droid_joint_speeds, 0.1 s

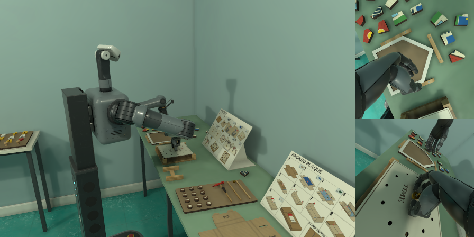R joints 63 33 -89 97 56 -34 20, 501 99 41, -4 1 -100, 38 93 0, 15, tips 17 24 108, 26 68 109, 6 44 74, -13 40 66. L joints 24 46 -13 87 56 -92 104, 600 356 108, 9 -71 -70, -8 -71 70, 29, tips 17 -24 124, 26 -69 125, 6 -70 125, -15 -70 121. Torso joints 706. Base. Camera -291 -1381 830, 46 83 -32, 87 -49 -2

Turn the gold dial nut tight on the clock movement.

[0.27, -0.21, 0.13, -0.52, 2.20, -0.23, -2.79, 0.84, 0.000, 0.000, 0.000, 0.000, 0.000, 0.000, 0.000, 0.000, 0.000, 0.000, 0.000, 0.000, 0.00, 0.00, 0.00, 0.00, 0.00, 0.00, 0.01, 0.70, 0.000, 0.000, 0.000, 0.000, 0.000, 0.000, 0.000, 0.000, 0.000, 0.000, 0.000, 0.000, -0.001, 0.000, 0.000, 0.00]
